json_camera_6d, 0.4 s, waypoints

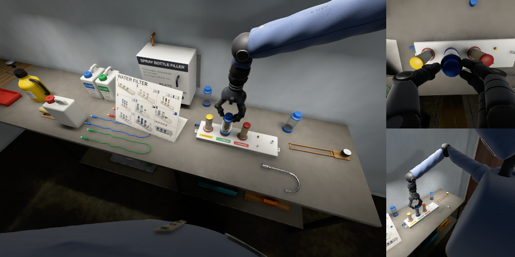R 181 -67 851, 1 60 80, 93 29 -23, 44, tips 0 -34 176, 15 33 178, -15 33 178. Base. Camera 824, 0 -61 -80
{"arm": {"position": [0.181, -0.067, 0.851], "rotation": [0.368, -0.743, 0.558, 0.930, 0.290, -0.227], "gripper": 0.044, "thumb": [0.000, -0.034, 0.176], "index": [0.015, 0.033, 0.178], "middle": [-0.015, 0.033, 0.178]}, "base": [0.000, 0.000, 0.000]}

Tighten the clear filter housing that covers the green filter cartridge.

{"arm": {"position": [0.181, -0.066, 0.849], "rotation": [-0.405, -0.729, 0.552, 0.914, -0.325, 0.241], "gripper": 0.042, "thumb": [0.000, -0.032, 0.177], "index": [0.015, 0.030, 0.178], "middle": [-0.015, 0.031, 0.178]}, "base": [0.000, 0.000, 0.000]}
